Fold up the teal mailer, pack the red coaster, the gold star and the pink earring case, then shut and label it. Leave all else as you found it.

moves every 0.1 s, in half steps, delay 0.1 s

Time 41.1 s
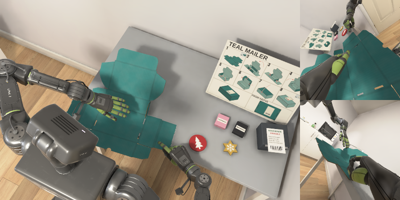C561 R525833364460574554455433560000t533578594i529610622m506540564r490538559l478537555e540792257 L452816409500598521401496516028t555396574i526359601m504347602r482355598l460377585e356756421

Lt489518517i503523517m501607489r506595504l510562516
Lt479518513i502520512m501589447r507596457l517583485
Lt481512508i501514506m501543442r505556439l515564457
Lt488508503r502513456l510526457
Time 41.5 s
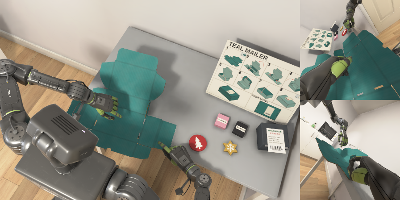C561 R525833364460574554455433560000t533578594i529610622m506540564r490538559l478537555e540792257 L452816409500598521401496516000t544413592i529384620m505454597r488449603l468438600e356756421

Lt497503501i500501499m500500491l504502480
Lt499500498r500500496l501500494
Lt499500499i501497498l500500498 B497502500
Lt500501499i501497498r500500499l500500498 B487507499
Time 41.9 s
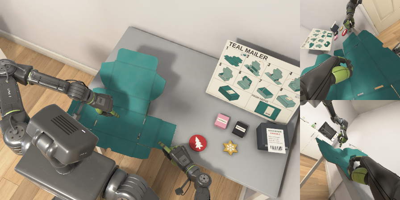C561 R525833364460574554456433560000t533578594i529610622m506540564r490538559l478537555e540792257 L452816409500598521401496516000t533420595i528393624m505460565r490463559l478463558e356756421

R496496499 Lt500502500i501497498 B477513497
Li500497498l500499499 B473516497
Lt500501500i500496497l500499499 B478513498
Li500496497
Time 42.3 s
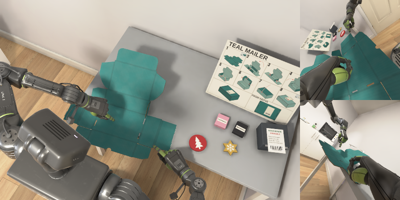C561 R517833358460574554456433560000t533578594i529610622m506540564r490538559l478537555e532792251 L445816403500598521402496517000t533422594i528394624m505460564r490463559l478463556e348756415

Li501496497
Li501496497
R505502503 Li501496497
Li500496497
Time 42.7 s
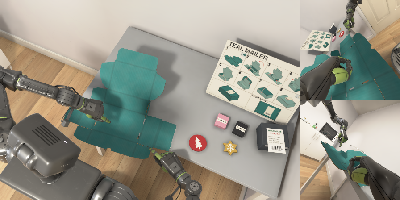C561 R516833357460574554456433560000t533578594i529610622m506540564r490538559l478537555e530793249 L443817402500598521402496517000t533422595i528394624m505460564r490463559l478463555e347756414

Li500496497
Li500496497
Li501496497
Li501496497
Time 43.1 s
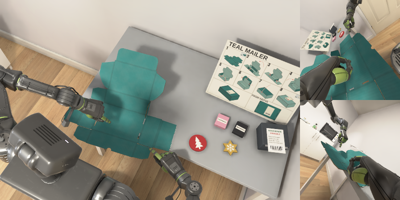C561 R515833356460574554456433560000t533578594i529610622m506540564r490538559l478537555e530792249 L442816401500598521402496517000t533422595i528394624m505460564r490463559l478463555e347756414

Li501496497
R498506489503502503500 L507502506
R499528459514508509500e433546470 L530514521i500496497
R489550440522512513500e394568461 L551524536i500496497
